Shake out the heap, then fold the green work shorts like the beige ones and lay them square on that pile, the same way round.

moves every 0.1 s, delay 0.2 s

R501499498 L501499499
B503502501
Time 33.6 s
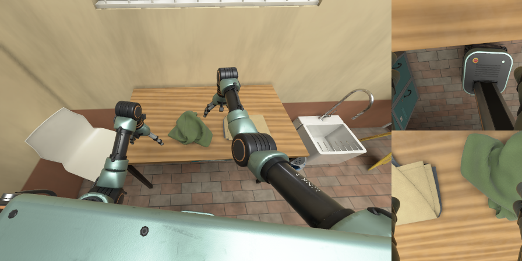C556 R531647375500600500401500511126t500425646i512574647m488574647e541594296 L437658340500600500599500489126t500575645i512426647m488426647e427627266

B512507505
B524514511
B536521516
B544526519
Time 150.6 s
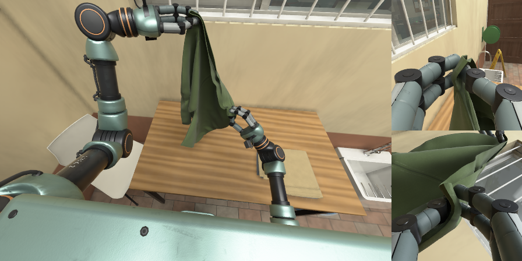C556 R536603342432452556551415489000t500492646i512504648m488505647e568631229 L497538366596504527526513404000t500507646i512496647m488497647e433600306

R504488501489491504500 L487504503503502501500
R504487501489492502500 L487504502502502500500
R504486501488493501500 L487504502501502500500
R505486502487494500500 L488504501501501501500
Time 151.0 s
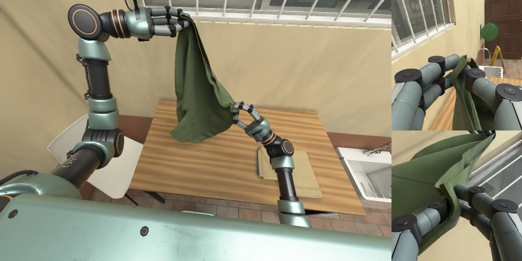C556 R538598343426457553556418513000t500492646i512504648m488505647e574630232 L491540368597505524523517404000t500507646i512496647m488497647e426599305

R505486503486495500500 L488504501501501501500
R504485504487495500500 L489504502501501501500
R505484506487494499500 L488505502501501501500
R505484507486494499500 L489505502502501500500
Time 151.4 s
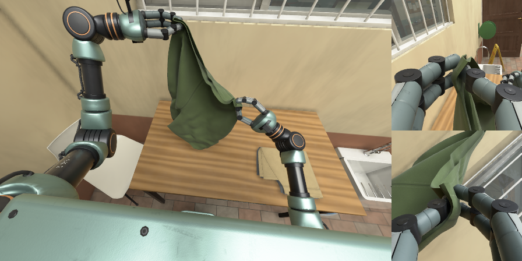C556 R540593344422467553555423533000t500492646i512503648m488505647e582628235 L486542370597505522520518404000t500507646i512496647m488497647e421599305

R505483507486495500500 L489506502502501500500
R505482508487495500500 L489506502501501501500
R505481508487494499500 L488506502501502501500
R505481510486494499500 L488506502
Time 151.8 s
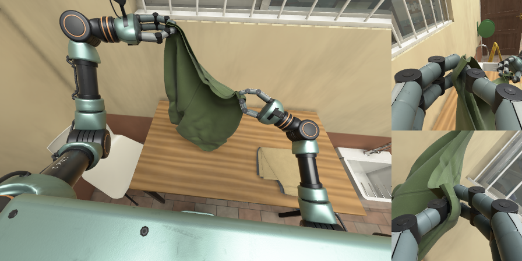C556 R541587347417478552551432553000t500492646i512503648m488505647e589625241 L481545371598506520519521404000t500507646i512496647m488497647e417598303

R506481511486494500500 L489506502501501500500
R506479511486494500500 L489507502501501501500
R505479511486494499500 L489507502501501501500
R505479512487495499500 L490507501501501501500
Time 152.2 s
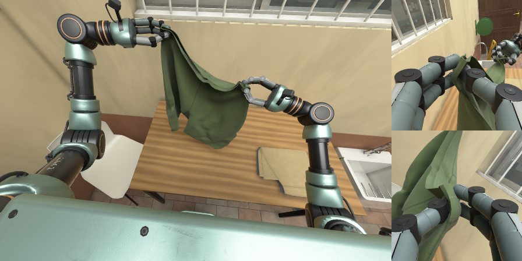C556 R544579352413489547545444569000t500492646i512503647m488505647e594620252 L476549373598506519517522404000t500507646i512496647m488497647e413598302

R505478513487495500500 L490508501502501501500
R505477513486494500500 L489508502502502501500
R505477514487494499500 L489508502
R505477514487494499500 L490508502501501500500
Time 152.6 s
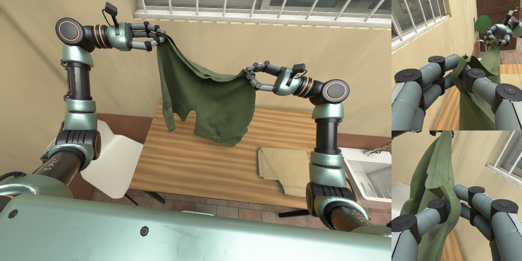C556 R546571358409498541538459583000t500492646i512503647m488505647e595613266 L471552374598508517515524404000t500507646i512496647m488497647e411597301

R504478514487495499500 L491508502501501501500
R503480511489496499500 L493506500
R503485507492497500500 L495504499501501500500
R502492502 L497502499
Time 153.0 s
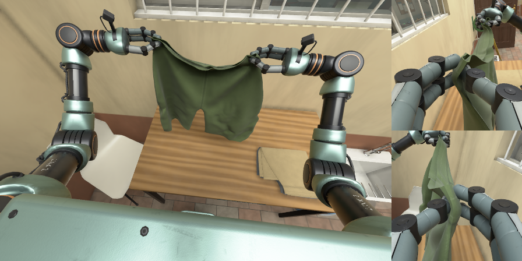C556 R548563363406505533530474592000t500492646i512503647m488505647e594603280 L467556376598508515513525404000t500507646i512496647m488497647e409596301

R501496499499500500500
hold
hold
hold
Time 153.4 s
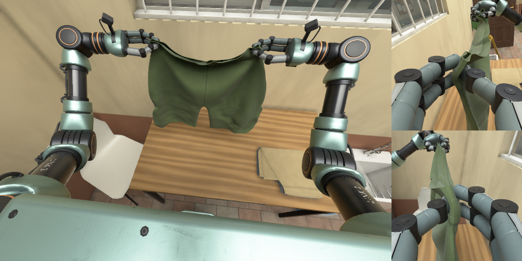C556 R549558366405509529527483595000t500492646i512503647m488505647e593599285 L466558376599508514512526404000t500507646i512496647m488497647e408596300

hold
hold
hold
hold
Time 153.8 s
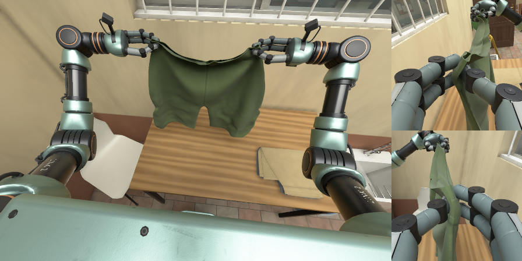C556 R549558366405509529527483595000t500492646i512503647m488505647e593599285 L466558376599508514512526404000t500507646i512496647m488497647e408596300

hold
hold
hold
hold
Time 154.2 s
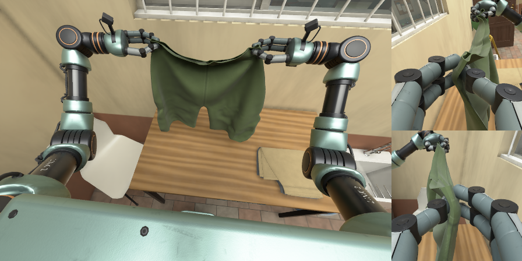C556 R549558366405509529527483595000t500492646i512503647m488505647e593599285 L466558376599508514512526404000t500507646i512496647m488497647e408596300

hold
hold
hold
hold
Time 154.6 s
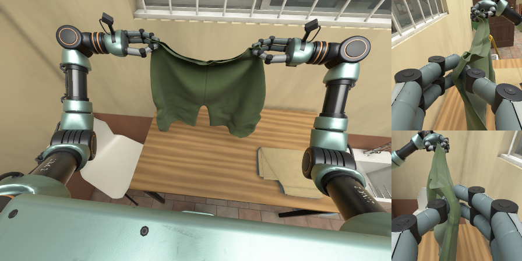C556 R549558366405509529527483595000t500492646i512503647m488505647e593599285 L466558376599508514512526404000t500507646i512496647m488497647e408596300

hold
hold
hold
hold
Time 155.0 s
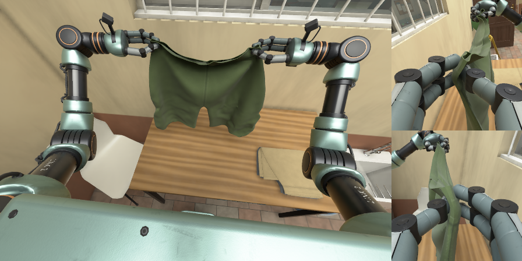C556 R549558366405509529527483595000t500492646i512503647m488505647e593599285 L466558376599508514512526404000t500507646i512496647m488497647e408596300

hold
hold
hold
hold
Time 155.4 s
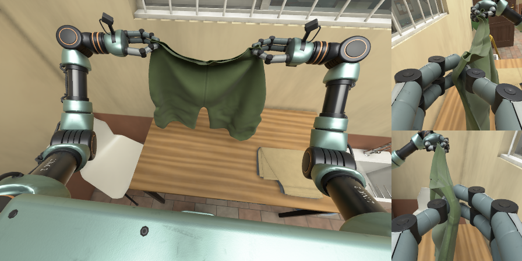C556 R549558366405509529527483595000t500492646i512503647m488505647e593599285 L466558376599508514512526404000t500507646i512496647m488497647e408596300

hold
hold
hold
hold
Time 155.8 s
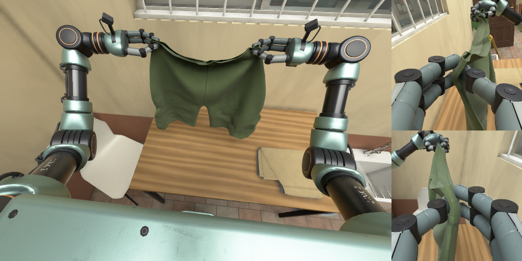C556 R549558366405509529527483595000t500492646i512503647m488505647e593599285 L466558376599508514512526404000t500507646i512496647m488497647e408596300

hold
hold
hold
hold
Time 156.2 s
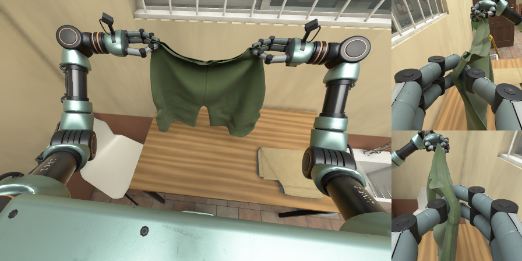C556 R549558366405509529527483595000t500492646i512503647m488505647e593599285 L466558376599508514512526404000t500507646i512496647m488497647e408596300

hold
hold
hold
hold
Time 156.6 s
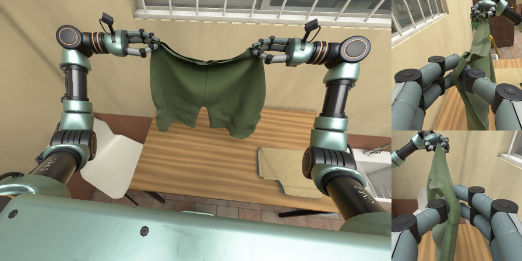C556 R549558366405509529527483595000t500492646i512503647m488505647e593599285 L466558376599508514512526404000t500507646i512496647m488497647e408596300

hold
hold
hold
hold
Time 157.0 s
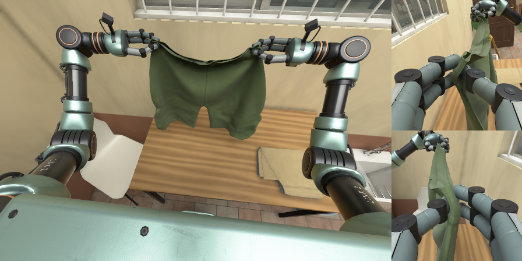C556 R549558366405509529527483595000t500492646i512503647m488505647e593599285 L466558376599508514512526404000t500507646i512496647m488497647e408596300

hold
hold
hold
hold
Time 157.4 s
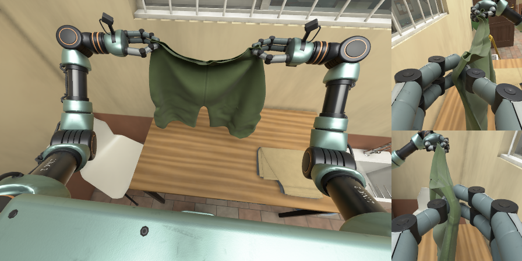C556 R549558366405509529527483595000t500492646i512503647m488505647e593599285 L466558376599508514512526404000t500507646i512496647m488497647e408596300

hold
hold
hold
hold
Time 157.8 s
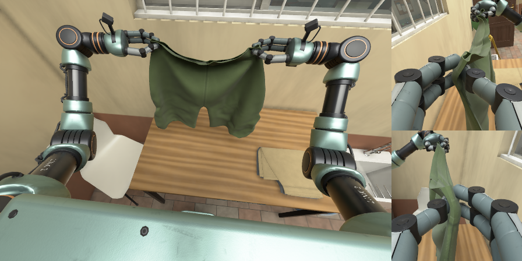C556 R549558366405509529527483595000t500492646i512503647m488505647e593599285 L466558376599508514512526404000t500507646i512496647m488497647e408596300

hold
hold
hold
hold
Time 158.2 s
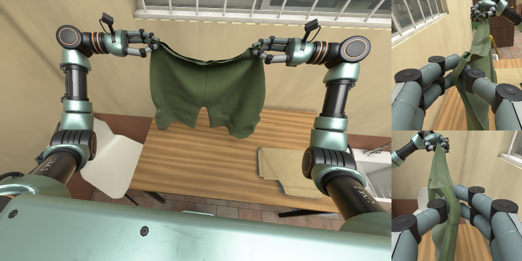C556 R549558366405509529527483595000t500492646i512503647m488505647e593599285 L466558376599508514512526404000t500507646i512496647m488497647e408596300

R501498498 L499498498
R504494498 L496494498
R506484499 L494484500
R506454508 L497454509
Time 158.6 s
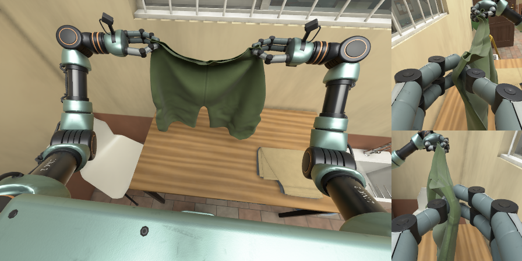C556 R549558366405509529527483595000t500492646i512503647m488505647e593599285 L466558376599508514512526404000t500507646i512496647m488497647e408596300

R505425518 L501425518
R503436515 L502436516500500501500
R501470506 L501470506
R499517488 L498517488
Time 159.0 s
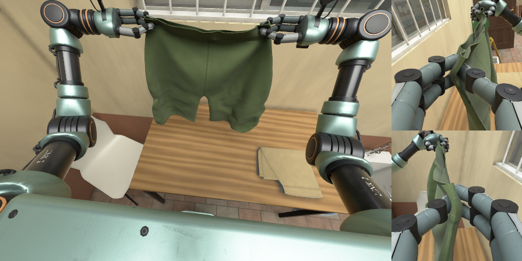C556 R551541371405508529527483595000t500492646i512503647m488505647e593586294 L464541381599508514512526404000t500507646i512496647m488497647e411585310

R497552471 L496551471
R496573461 L495572461
R496564464 L496564464
R498538478 L497539478
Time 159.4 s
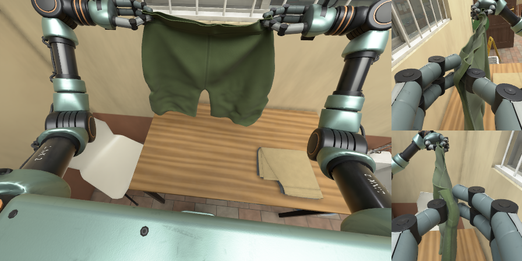C556 R550544367405509529527483595000t500492646i512503647m488505647e594590290 L464544377599509514512525404000t500507646i512496647m488497647e409588306

R501503497 L500503497
R504464519 L502464519
R505436534 L504436533
R504423537 L505423537
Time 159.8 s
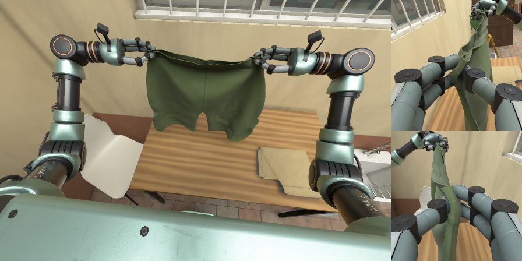C556 R549561359405508529528483595000t500492646i512503647m488505647e597603279 L463561369599509515512526404000t500507646i512496647m488497647e402599295

R502443523 L503442524
R501473505 L501473505
R499516485 L498516485
R497550469 L496551469
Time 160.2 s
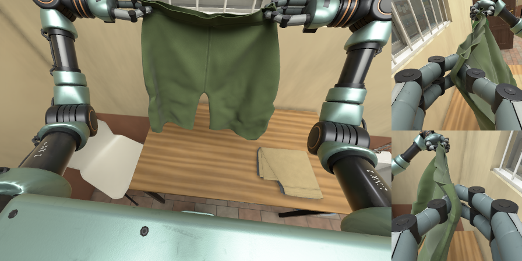C556 R551535372404509528527483595000t500492646i512503647m488504647e591581295 L465534382599509513511525404000t500507646i512496647m488497647e413579311

R496573462 L495572463
R497568466 L496567466
R499537480 L497537480
R501503498 L499503497
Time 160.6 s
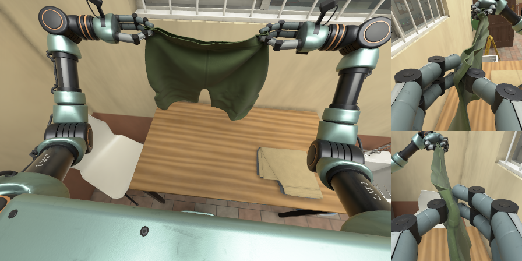C556 R550548365405509529527483595000t500492646i512503647m488504647e595597284 L464548375599509515512526404000t500507646i512496647m488496647e405594300

R503463518 L502463518
R504435532 L504434533
R504423537 L505423537
R503445524 L504445523
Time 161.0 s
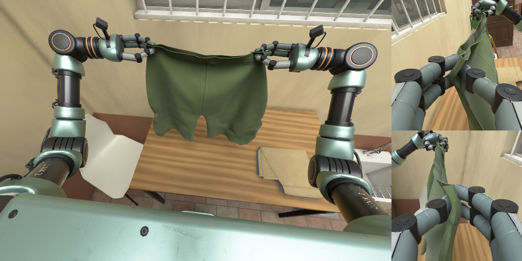C556 R550555362405508529527483595000t500492646i512503647m488504647e596599283 L463555373599508515512526404000t500507646i512496647m488497647e404596299

L501474505
R499516485 L498515485
R497551469 L496551469
R497572462 L495573463
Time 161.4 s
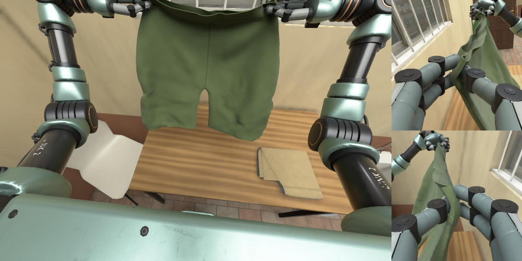C556 R551534372404509528527483595000t500492646i512503648m488504647e591580296 L465534382599509514511525404000t500507646i512496647m488497647e413579312

R497566466 L495566466
R498538480 L497537480
R500508497 L500508497
R503486517 L502486517
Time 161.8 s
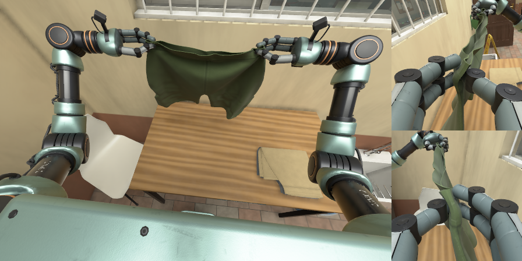C556 R550559360405509529528483595000t500492646i512503648m488504647e597601280 L463558370599509515512526404000t500507646i512496647m488497647e403598296

R504479526 L504479526
R502485518 L503485517
L501494504
hold
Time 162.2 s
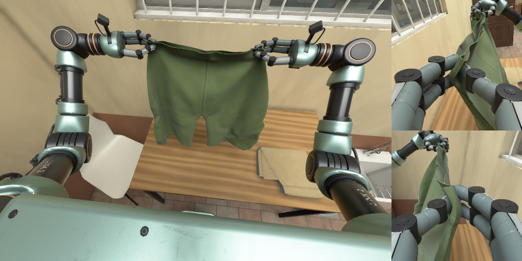C556 R550557365405508529527483595000t500492646i512503648m488504647e594598284 L464557375599508514512526404000t500507646i512496647m488497647e407596300

hold
hold
hold
R502500501 L500500501
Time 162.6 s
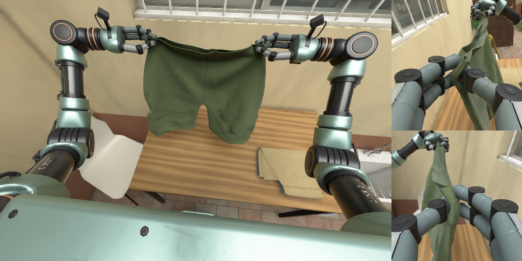C556 R550555366405509529527483595000t500492646i512503648m488504647e594597285 L464555376599509514512526404000t500507646i512496647m488497647e407595301

hold
R501498498 L499499498
hold
hold
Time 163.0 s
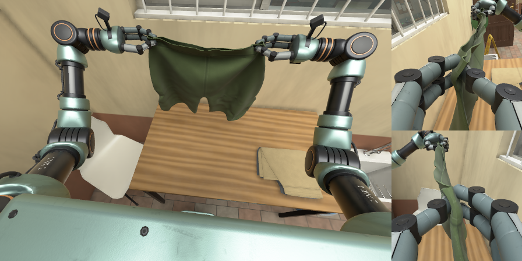C556 R550556366405509529527483595000t500492646i512503648m488504647e594597285 L464556376599509514512526404000t500507646i512496647m488497647e407595301

hold
hold
hold
hold
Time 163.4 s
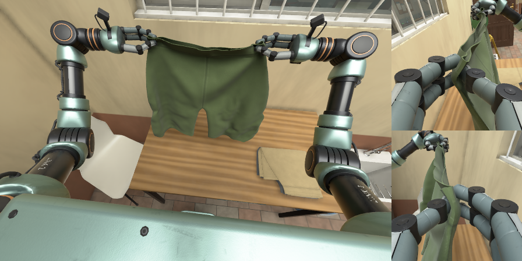C556 R550556366405509529527483595000t500492646i512503648m488504647e594597286 L464556377599509514512526404000t500507646i512496647m488497647e407595302

hold
hold
hold
hold
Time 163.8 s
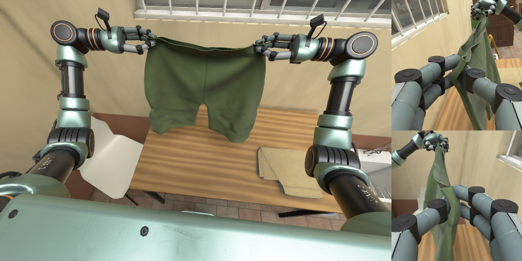C556 R550556366405509529527483595000t500492646i512503648m488504647e594597285 L464556377599509514512526404000t500507646i512496647m488497647e407595301

hold
hold
hold
hold
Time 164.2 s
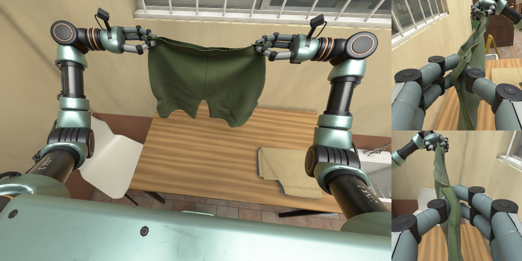C556 R550556366405509529527483595000t500492646i512503648m488504647e594597285 L464556377599509514512526404000t500507646i512496647m488497647e407595301

hold
hold
hold
hold
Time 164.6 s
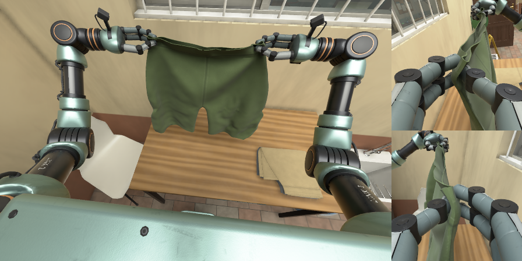C556 R550556366405509529527483595000t500492646i512503648m488504647e594597285 L464556377599509514512526404000t500507646i512496647m488497647e407595301

hold
hold
hold
hold
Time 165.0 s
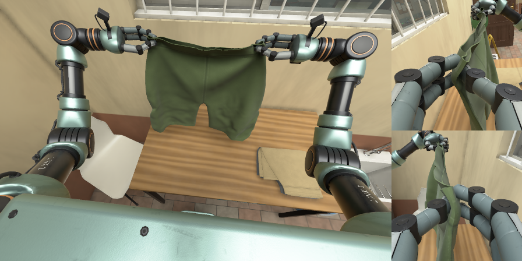C556 R550556366405509529527483595000t500492646i512503648m488504647e594597285 L464556377599509514512526404000t500507646i512496647m488497647e407595301

hold
hold
hold
hold
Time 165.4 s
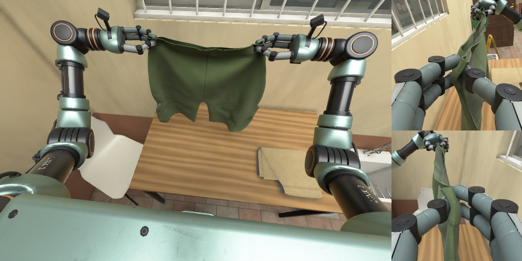C556 R550556366405509529527483595000t500492646i512503648m488504647e594597285 L464556377599509514512526404000t500507646i512496647m488497647e407595301

hold
hold
B504501500
B515502500
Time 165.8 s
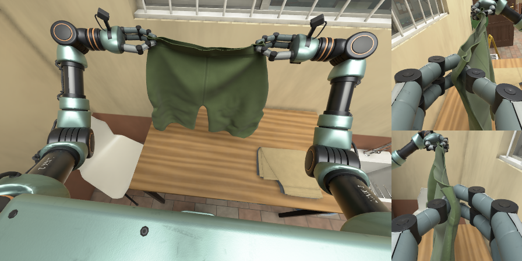C556 R550556366405509529527483595000t500492646i512503648m488504647e594597285 L464556377599509514512526404000t500507646i512496647m488497647e407595301

B529504500
B539506500
B544507500
B543507500
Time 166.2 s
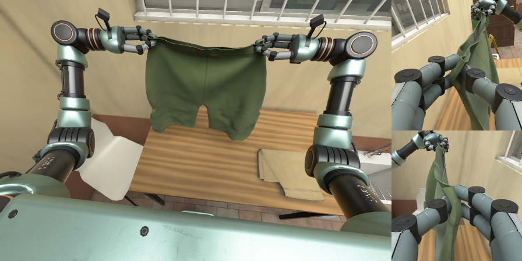C555 R551555367405508529527482595000t500492646i512503648m488504647e594597289 L464555377599509514512526404000t500507646i512496647m488497647e408595305

B535505501
B521503501
hold
hold
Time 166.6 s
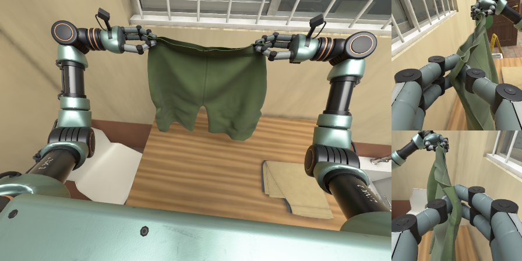C556 R550556367405509529527484595000t500492646i512503648m488504647e594597285 L464557377599509514512525404000t500507646i512496647m488497647e407594301

R502496491
hold
hold
hold
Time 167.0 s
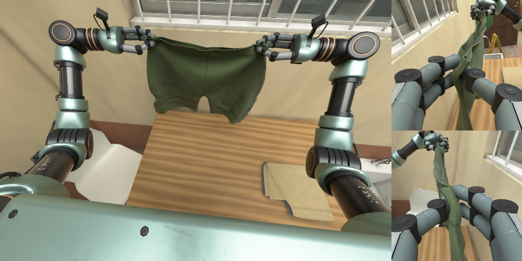C556 R550555366405509529527482595000t500492646i512503648m488504647e594597286 L464555376599509514512526404000t500507646i512496647m488497647e407595302

hold
hold
hold
hold
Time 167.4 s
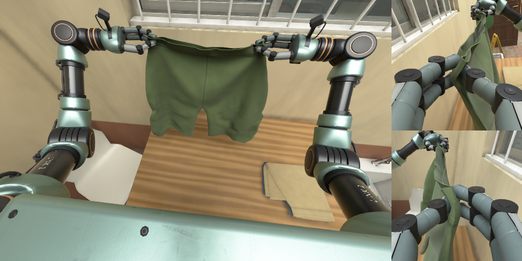C556 R550556366405509529527483595000t500492646i512503648m488504647e594597284 L464556377599509514512525404000t500507646i512496647m488497647e408594300

R500499499
hold
hold
L500499499
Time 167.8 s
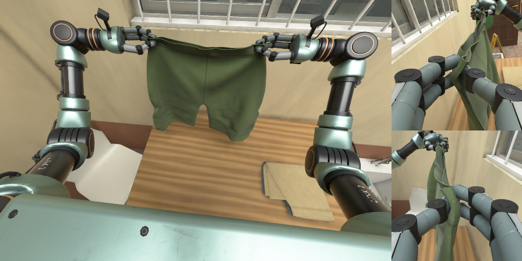C556 R550556367405509529527483595000t500492646i512503648m488504647e594597286 L464556377599509514512526404000t500507646i512496647m488497647e407595302

hold
hold
L500498497
hold
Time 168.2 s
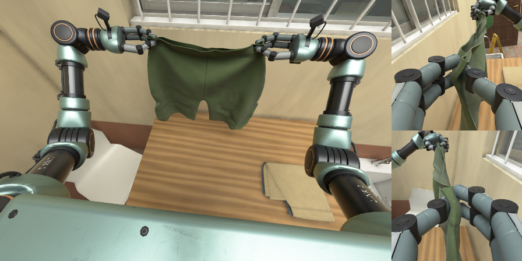C556 R550556366405509529527483595000t500492646i512503648m488504647e594597285 L464556377599509514512526404000t500507646i512496647m488497647e407595301

hold
hold
hold
hold
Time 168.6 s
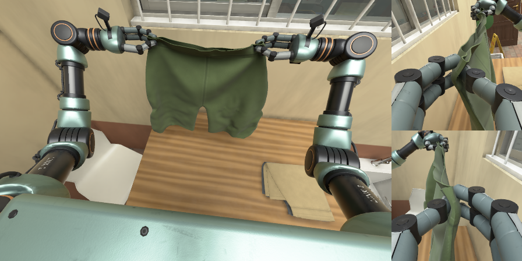C556 R550556367405509529527483595000t500492646i512503648m488504647e594597286 L464556377599509514512526404000t500507646i512496647m488497647e408595301

hold
hold
hold
hold
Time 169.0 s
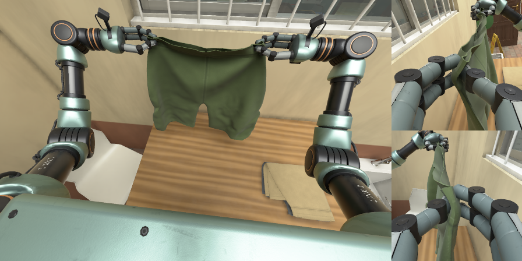C556 R550556367405509529527483595000t500492646i512503648m488504647e594597286 L464556377599509514512526404000t500507646i512496647m488497647e407595301

hold
hold
hold
hold
